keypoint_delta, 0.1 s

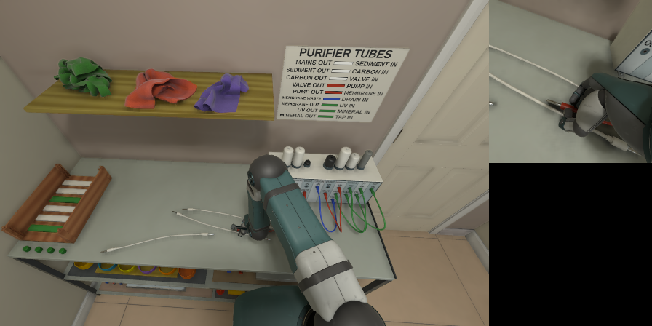R -18 994 464, -41 91 -8, 23 19 96, 7, tips 18 31 106, 18 63 107, 6 43 74. Base. Head 2 48. Camera 1794, 0 74 67, 100 0 0

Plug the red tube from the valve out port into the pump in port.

R504503503498500517495496504t501511494i502489494m500500498 B500500500
